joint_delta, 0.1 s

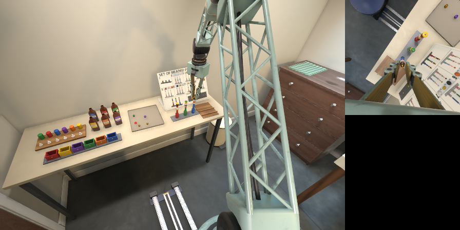R joints 22 47 87 0 46 -141, 842 -323 176, 0 0 -100, 87 49 0, 22. Torso joints 146. Camera 57 178 803, 69 -28 -67, -38 -92 0

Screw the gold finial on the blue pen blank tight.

R500499504500495318500
